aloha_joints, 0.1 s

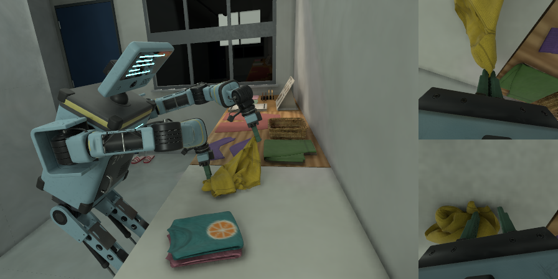R joints 126 -4 -105 90 -96 76 83, 456 97 23, 18 0 -98, -21 98 -4, 41. L joints 134 26 -97 72 -91 80 57, 676 168 176, 31 -1 -95, -16 99 -6, 4. Torso joints 356. Base. Camera 724 -956 556, -22 92 -31, 97 21 -7
[2.338, 0.451, -1.695, 1.264, -1.589, 1.388, 0.988, 0.03, 2.192, -0.069, -1.836, 1.573, -1.669, 1.318, 1.455, 0.37, 0.356, 0.000, 0.000, 0.000]

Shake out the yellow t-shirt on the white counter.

[2.338, 0.451, -1.695, 1.264, -1.589, 1.389, 0.989, 0.01, 2.193, -0.053, -1.839, 1.588, -1.673, 1.315, 1.455, 0.37, 0.356, 0.000, 0.000, 0.000]
